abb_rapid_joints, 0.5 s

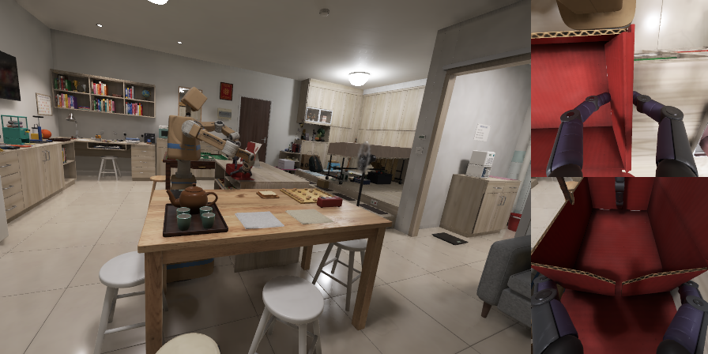R joints 68 36 -84 75 -41 27 132, 452 -93 21, 2 82 -57, 100 -3 0, 126, tips 0 -88 136, 0 86 138. L joints 103 3 -121 73 -63 18 71, 453 125 27, 1 0 -100, 2 100 0, 24, tips 0 21 145, 0 -20 145. Torso joints 453. Base. Camera -91 -1855 386, 39 90 -19, 92 -38 9
T_ROB_R: MoveAbsJ [67.9,35.7,-84.4,75.5,-41.5,27.2,131.9], vmax, fine, tool0;
T_ROB_R: g_MoveTo 126.1;
T_ROB_R: Set_thumb [0.0,-88.1,136.1];
T_ROB_R: Set_index [0.0,86.1,137.8];
T_ROB_L: MoveAbsJ [102.7,2.9,-120.9,73.1,-63.3,18.0,70.8], vmax, fine, tool0;
T_ROB_L: g_MoveTo 23.7;
T_ROB_L: Set_thumb [0.0,20.7,144.6];
T_ROB_L: Set_index [0.0,-19.6,145.0];
Set_torso [452.7];
Set_base [0.0,0.0,0.0];

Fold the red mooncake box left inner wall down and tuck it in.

T_ROB_R: MoveAbsJ [67.4,35.6,-84.6,75.0,-41.2,27.4,131.4], vmax, fine, tool0;
T_ROB_R: Set_thumb [0.0,-74.0,143.1];
T_ROB_R: Set_index [0.0,64.8,146.7];
T_ROB_L: MoveAbsJ [100.9,15.8,-116.5,80.8,-55.6,16.6,67.3], vmax, fine, tool0;
T_ROB_L: g_MoveTo 1.7;
T_ROB_L: Set_thumb [0.0,12.0,142.9];
T_ROB_L: Set_index [0.0,-4.7,141.5];
